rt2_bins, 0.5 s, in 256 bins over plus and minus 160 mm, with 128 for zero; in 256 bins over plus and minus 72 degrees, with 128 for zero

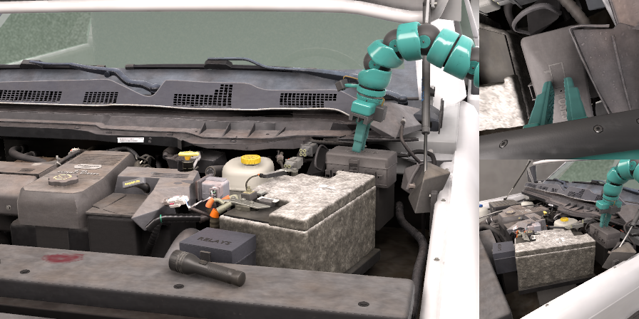R 785 -434 1174, 20 -6 -98, -30 -95 0, 16. Camera 718 1494 1657, 18 -95 -26, -98 -18 -3

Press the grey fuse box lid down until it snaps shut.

0 128 129 114 128 128 128 219
